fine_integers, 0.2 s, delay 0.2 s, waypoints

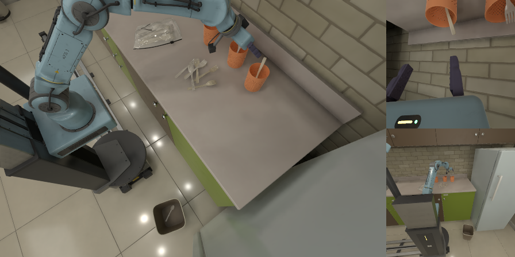R 735 -296 1133, 60 -30 -74, 22 95 -20, 72. Camera 273 -630 1619, 22 32 -92, 82 -58 -1
73533,-29599,113276,1853,24321,-3485,7172

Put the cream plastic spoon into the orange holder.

done
